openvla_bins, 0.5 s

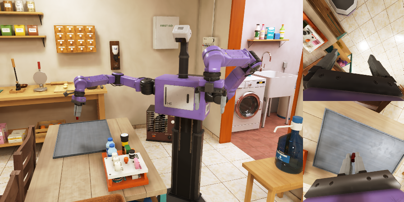R -488 88 1509, -14 98 13, -75 -20 63, 14. L 243 30 961, 0 96 29, 90 12 -42, 94. Base. Camera 1534, 0 -96 -29

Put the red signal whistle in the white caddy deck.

197 148 60 127 91 116 31 128 128 128 128 128 128 255 128 128 128
